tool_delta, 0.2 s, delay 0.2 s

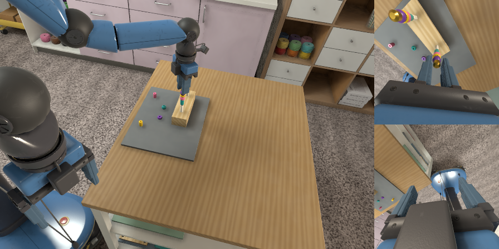R -181 427 217, 0 100 0, -60 0 -80, 94. L 27 597 749, 0 100 0, 51 0 -86, 22. Base. Camera 771, 5 73 69, 100 -7 0

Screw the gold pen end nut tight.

R500500500 L500500500500500424500 B500500500
